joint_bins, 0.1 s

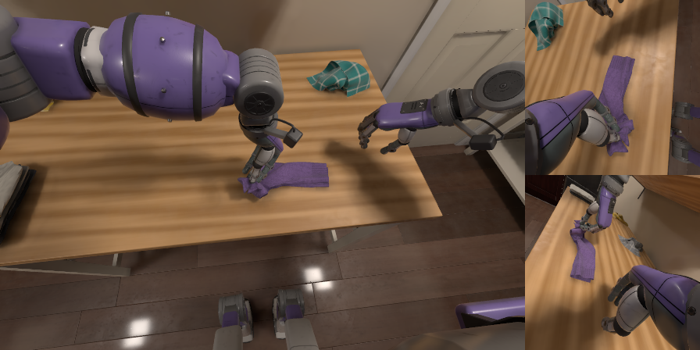R joints 123 83 -123 110 111 -36 -48, 412 -301 877, 0 0 -100, 53 84 0, 29, tips 15 25 124, 21 69 125, 4 69 125, -12 70 121. L joints 109 17 -104 106 80 -76 45, 359 -10 872, -41 43 -80, -56 57 60, 0, tips 15 -43 125, 22 -55 125, 4 -50 126, -13 -48 122. Torso joints 438. Base. Head -6 63. Camera 146 -6 1301, 45 -4 -89, -10 -100 0

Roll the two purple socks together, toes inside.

128 128 128 128 128 128 128 78 128 128 128 128 128 128 128 128 128 128 128 128 127 124 128 121 131 126 123 0 128 128 128 128 128 128 128 128 128 128 128 128 128 128 128 128 128 128
